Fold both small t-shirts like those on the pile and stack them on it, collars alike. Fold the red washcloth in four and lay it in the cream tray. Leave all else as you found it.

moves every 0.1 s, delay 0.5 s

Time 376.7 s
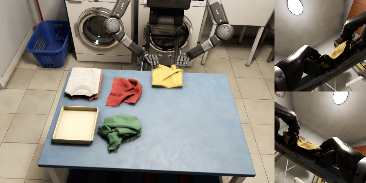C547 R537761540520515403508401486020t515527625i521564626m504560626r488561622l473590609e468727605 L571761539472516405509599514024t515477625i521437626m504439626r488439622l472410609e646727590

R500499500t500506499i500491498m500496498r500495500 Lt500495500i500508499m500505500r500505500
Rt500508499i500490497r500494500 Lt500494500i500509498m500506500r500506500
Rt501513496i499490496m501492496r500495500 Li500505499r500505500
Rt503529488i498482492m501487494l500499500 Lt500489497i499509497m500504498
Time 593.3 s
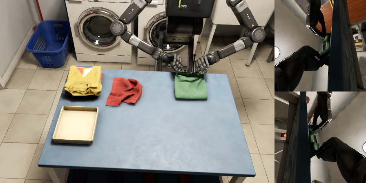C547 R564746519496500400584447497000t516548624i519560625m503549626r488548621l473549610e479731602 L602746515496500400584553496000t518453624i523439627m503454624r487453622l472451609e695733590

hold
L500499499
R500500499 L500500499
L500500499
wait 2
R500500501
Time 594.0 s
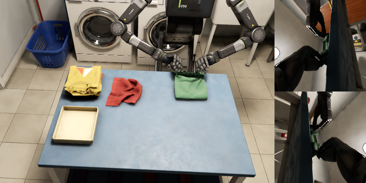C547 R564747519496500400585447497000t516548624i519560625m503549626r488548621l473549610e479731602 L602747516496500400585553496000t518453624i523439627m503454624r487453622l472451609e695733591

R500501502 L501501501
R500502503 L501502502
R500502503 L502503503
R499503504 L502503503
R499503504 L502503504
R499503504 L501502503
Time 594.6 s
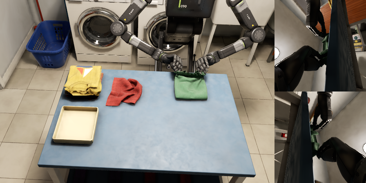C547 R564747519496500400585447497000t516548624i519560625m503549626r488548621l473549610e479731602 L602747516496500400585553496000t518453624i523439627m503454624r487453622l472451609e695733591

L501501502
R500501501
hold
hold
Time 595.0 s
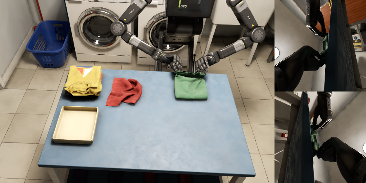C547 R564748521496500400585447497000t516548624i519560625m503549626r488548621l473549610e479732603 L602749517495500400585553496000t518453624i523439627m503454624r487453622l472451609e695733591

hold
hold
R500499500
Rt506541473i501475489m502486491 Lt504459473i496533485
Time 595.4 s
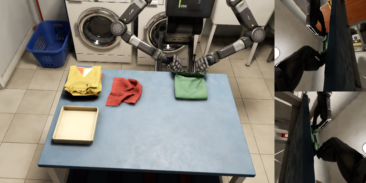C547 R564749521496500400585447497000t516548624i519560625m503549626r488548621l473549610e479732603 L603749518496500400585553496000t518453624i523439627m503454624r487453622l472451609e695733592

Rt504528483i501482493m501493494r499505501l499505500 Lt502472484i497524490m502503497r500494500l499495501
Rt500501496i501496498m500509499r499512501l498514501 Lt499499497i498507496m501489501r500489500l499489501
Rt498480501i501506500m501517500r500515500l499517501 Lt497519501i499494498m500484501r499481500l499482501
Rt498475501i501507500m501515499r500517500l501516500 Lt497523501i499494498m500479501r500487500l500487500
Rt499476502i500508501m501514500r501510500l501508499 Lt497523501i499492499m501482501r500490500l501494499
Rt500491500i500503500m500506500l501504499 Lt499509501i500497500m501492501l501495499
Rt500499500m500502500 Lt500501500m500499500r500497500
Rm500499500 Lm500502500
Lm500502500
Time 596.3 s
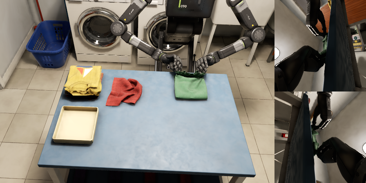C547 R564749521496500400585447497008t516539623i521563625m504561625r487561622l471564611e479732603 L603749518496500400585553496007t516462624i521437625m503442625r487439622l471436610e695733592

Rt500501500 Lt500499500
hold
hold
hold
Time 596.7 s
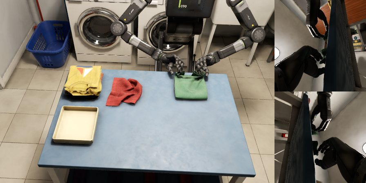C547 R564749521496500400585447497028t515525624i521568625m504568625r488568622l473571609e479732603 L603749518496500400585553496029t515475624i521432625m504431625r487432622l472430609e695733592

R500499503 L500500503
R500499505 L501500505
R499499509 L502499509
R498499512 L503498511
R498498515501500499500 L503498515501500501500
R498497517502500498500 L504497518502500502500
R498494518503501497500 L504495520504500503500e508496508
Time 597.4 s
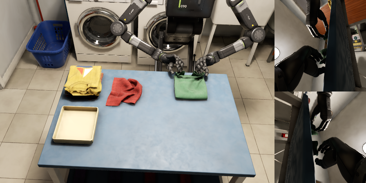C547 R564749522496500400585447496027t515526624i521568625m504568625r488568622l473571609e479732604 L603749518496500400585553496027t515474624i521432625m504432625r487432622l472429609e695733592

R498492517504501497500 L504493519505500503500
R499491512506501496500 L503491514506499504500
R499490506508500496500e493493502 L501490509508499504500
R500489502511501495500 L500488504511499504500
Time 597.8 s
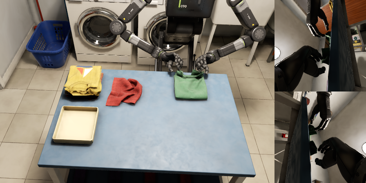C547 R563748529496502400584446496027t515526624i521568625m504568625r488568622l473571609e477731607 L604749525495502400584554497027t515474624i521432625m504432625r487432622l472429609e697733595

R500487500513501494500 L500487502513499505500
R500486499513502494500 L500486501514498505500
R500486499513502494500 L500486501514498505500
R500485499513502494500 L500485500514498505500
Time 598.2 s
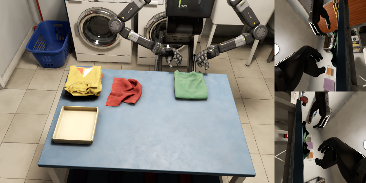C547 R563745533495511401581442490027t515526624i521568625m504568625r488568622l473571609e475730610 L605746530496511401581558503027t515474624i521432625m504432625r487432622l472429609e700732598

R500484499513501493500 L500485499513499505500
R500485499512501494500 L500485499512499505500
R500487499510501495500 L500487499510499504500
R500491499508501497500 L500490499508499503500
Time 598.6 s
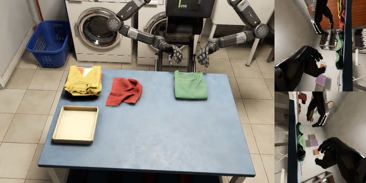C547 R563741533494529404575438477027t515526624i521568625m504568625r488568622l473571609e473728610 L605741531497529404577562516027t515474624i521432625m504432625r487432622l472429609e702730599

R500493499506500498500 L500493500506499502500
L500496500
R500498500 L500498500
hold
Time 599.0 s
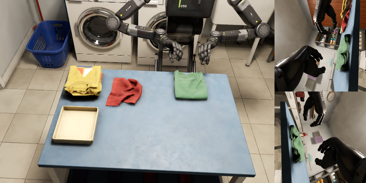C547 R563736533496543410570437466027t515526624i521568625m504568625r488568622l473571609e472726608 L605736531496543410573563527027t515474624i521432625m504432625r487432622l472429609e703729597

hold
hold
R500499497502501499500t500494500i500507500m500506500r500507500l500506500 L500499497502500500500t500506500i500494500m500494500r500494500l500494500
R501499494504501499500t500488500i500512500m500512500r500512500l500511500 L499499494504500501500t500512500i500489500m500488500r500488500l500489500
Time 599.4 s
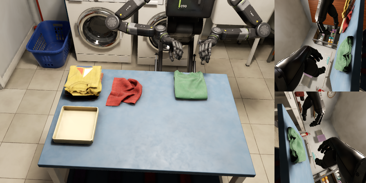C547 R563735533496547412569438464027t515526624i521568625m504568625r488568622l473571609e471725607 L605735531496547412572563530027t515474624i521432625m504432625r487432622l472429609e703728596

R502498490507502498500t500484500i500516500m500516500r500513500l500515500 L498498490507499501500t500516500i500484500m500484500r500486500l500484500
R502498487509502498500t500485500i500514500m500514500r500514499l500513499 L498498487510498501500t500515500i500486500m500486500r500486500l501489500
R502498484512502497500 L498498484512497502500
R502498482514503497500 L497498482514497502500l501498500e492492476
R503497481515503497500l500502500 L496498481515497502500l500497499
R503497481515503497500 L496497481516497502500
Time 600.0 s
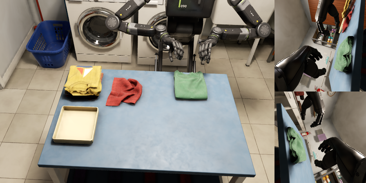C547 R563735531496551414568438460049t515515624i521579625m504580625r488579622l472582610e472725605 L605735529496551414571562533049t515485624i521421626m504421625r487421622l472418610e702728594

R503498481516503496500e506488473 L497498482516497503500
R502498482516503496500 L497497482516497503500
R503497482515503496500 L497498482515497502500
R503498483515503497500 L496498483515497502500
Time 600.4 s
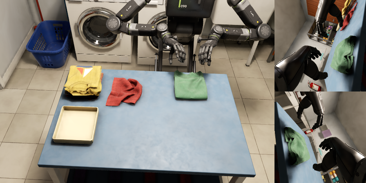C547 R564735525495565424564444447067t515505624i521588625m504588625r488589621l472590609e474723597 L604735523498565424568556546067t515494624i521412625m504412625r487412622l473411609e699725585

R502498483515503497500 L496498484515497502500
R502498484515503496500 L496497484516497503500
R502499484515503496500 L497498484516497503500
R503500484515504495500 L497500483515496503500
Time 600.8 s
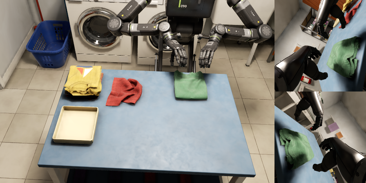C547 R565735518496581442558454433068t515505624i521588625m504588625r488589621l472591609e477719587 L602735516499581442564545562067t515495624i521412625m504412625r487412622l473412610e695722576

R503502483514504495500 L497503483514496503500
R503505482514504495500 L496505483514495504500
R503508483514504496500 L496508484515495504500
R503510483514505495500 L496510484515496504500e488495488
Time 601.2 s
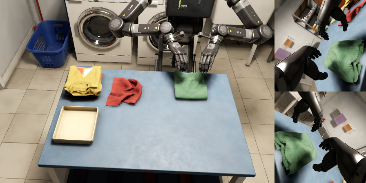C547 R566735512498590457554465423068t515505624i521588625m504588625r488589621l472591609e481715579 L601735511498591458561535572067t515495624i521412625m504412625r487412622l473412610e691718569

R502513484514505495500 L497513484515496504500e489496489
R501515486514504495500 L497515486514496504500
R502516488514504495500 L498516488514495504500
R501516491514504496500 L498516491513495503500
